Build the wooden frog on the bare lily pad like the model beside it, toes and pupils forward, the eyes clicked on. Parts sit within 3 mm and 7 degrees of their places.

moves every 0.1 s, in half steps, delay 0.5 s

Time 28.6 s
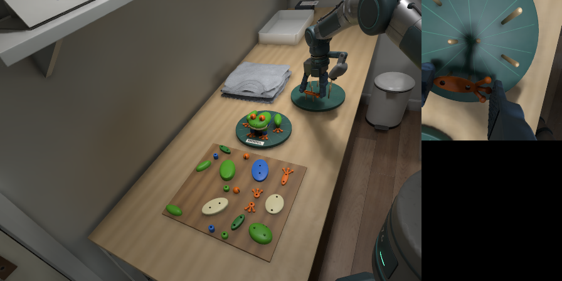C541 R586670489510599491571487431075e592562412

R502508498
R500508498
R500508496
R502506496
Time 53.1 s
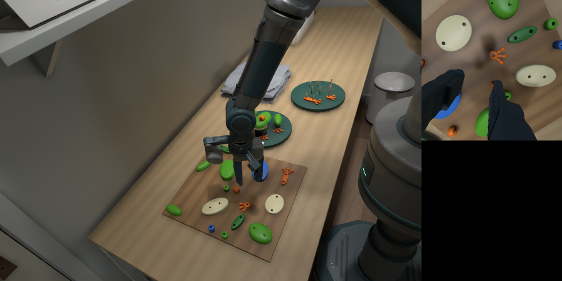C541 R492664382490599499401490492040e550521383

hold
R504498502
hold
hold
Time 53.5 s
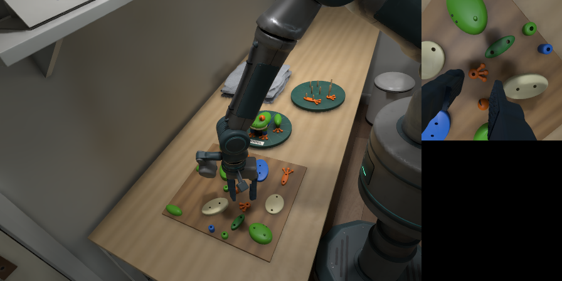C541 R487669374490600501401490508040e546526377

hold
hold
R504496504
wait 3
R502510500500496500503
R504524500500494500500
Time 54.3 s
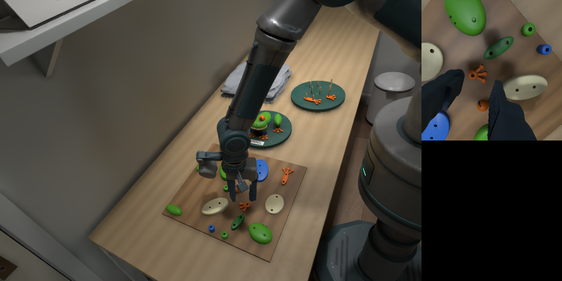C541 R487669374490599501401490508040e546526377

R506536500500492502500
R506540500500492502500
R506536500
R502528500
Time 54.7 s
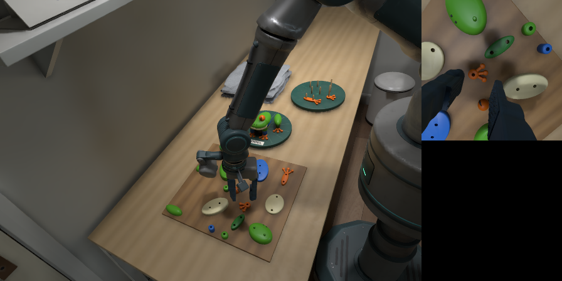C541 R487669374490599501401490508040e546526377

R502520500
R504516502
hold
R502500502
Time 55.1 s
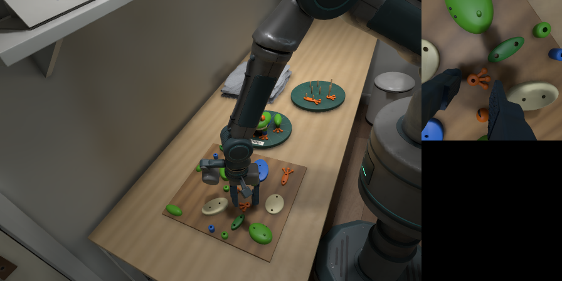C541 R488677374489599500401489502043e542530377

hold
hold
R502500502500500502488
hold
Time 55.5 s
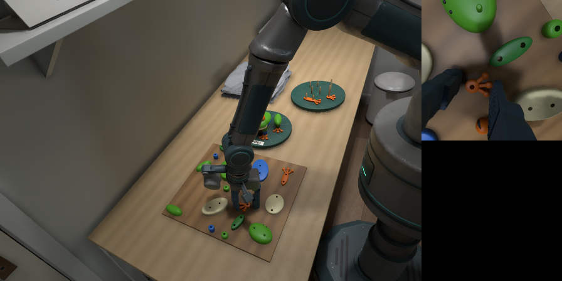C541 R488682374489599500401489502043e539534377

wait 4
R502500500500500500500
hold
R502500500500500500495
hold
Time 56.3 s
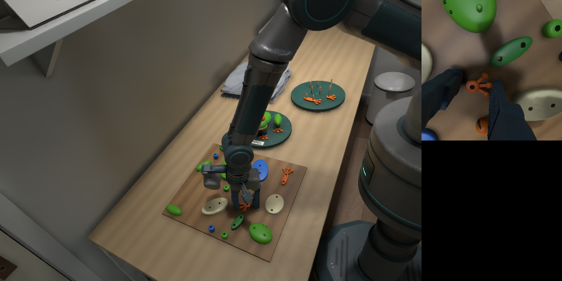C541 R488682374490599500401490503037e539534377

hold
R502480502
R504458506500498500500
R517438523500486500500
R532432541500474500500
R543436560500466500500
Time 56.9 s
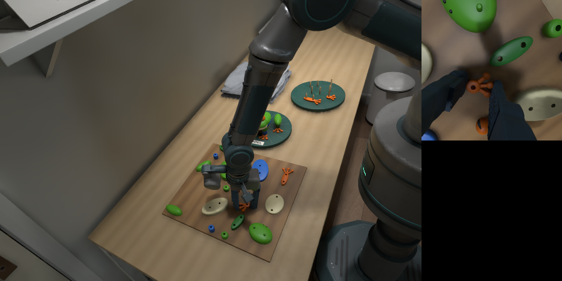C541 R488682374490599500401490503035e539534377

R549448572500462500500
R554456578500462500500
R556458577500462498500
R556456577500460498500
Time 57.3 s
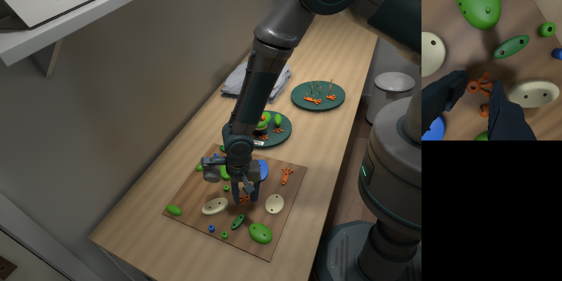C541 R490673377489599500401489496035e543529378

R556458577500460498500
R558458577500462500500
R558462577500462500500
R560468579502462498500
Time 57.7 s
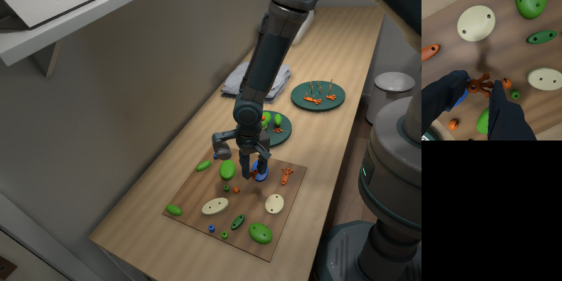C541 R500663391489599497405489470035e553518388

R562474579502460498500
R564482579502460498500
R566488579500462500500
R568494579500462500500
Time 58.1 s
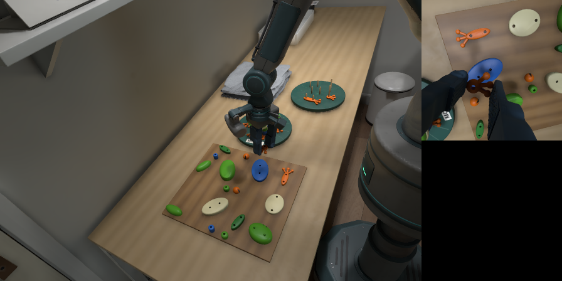C541 R511654408490599493417488445035e564510398

R568496579502462500500
R570498577502460498500
R570498575502460498500
R570500575502462498500
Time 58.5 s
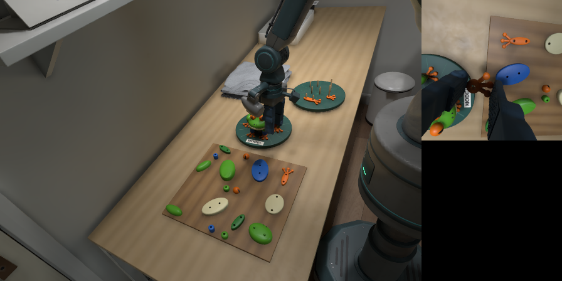C541 R524650424493599491436489424035e573506406

R572500575502462498500
R574502575502460500500
R573504573502460500500
R575506571502462498500
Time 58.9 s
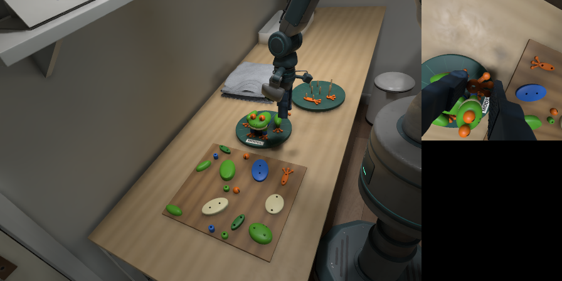C541 R536649439495599490456488411035e580505415

R575508569502462498500
R575510569502460498500
R577510568502460498500
R577510568502462498500
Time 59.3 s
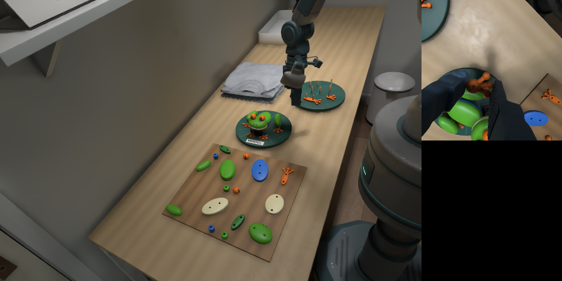C541 R553650456498599489486489402035e587506424

R577512566502462498500
R577512564502460500500
R579512564502460500500
R579512566502460498500
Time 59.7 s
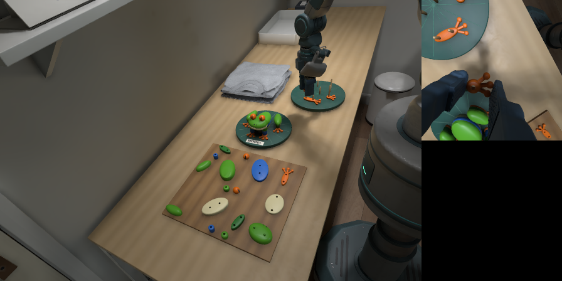C541 R569652471501599489514489402035e593508433

R579514564502462498500
R577514562502464498500
R571514557502466500500
R552514542502472500500
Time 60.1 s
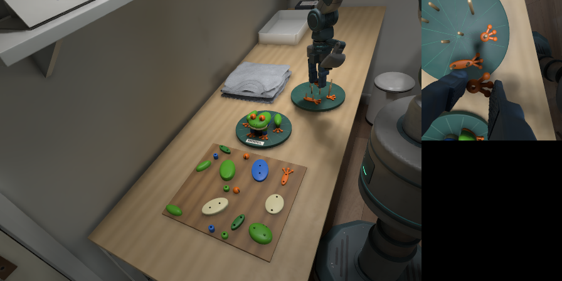C541 R585654485503599490540489409035e600511441

R533514526502482498500
R515510511502490498500
R506504504
hold
